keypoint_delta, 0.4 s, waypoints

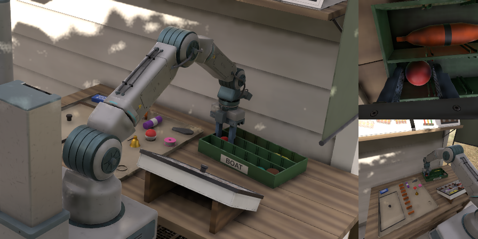R 214 864 1776, 0 100 0, 71 0 -70, 42. Base. Camera 895, 3 41 91, 100 -7 0

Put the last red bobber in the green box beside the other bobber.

R462441505500501501500501501 B500500500
